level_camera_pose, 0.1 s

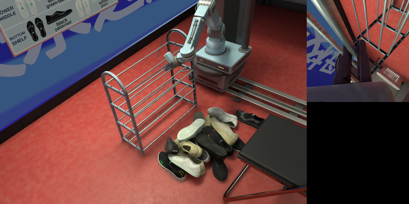R -28 1063 1473, -71 67 23, 52 71 -47, 9. Base. Camera 1593, -7 67 74, 99 10 0
R493766618429567523552571453009 B500500500

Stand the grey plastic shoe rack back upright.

R496765616429567522553571454000
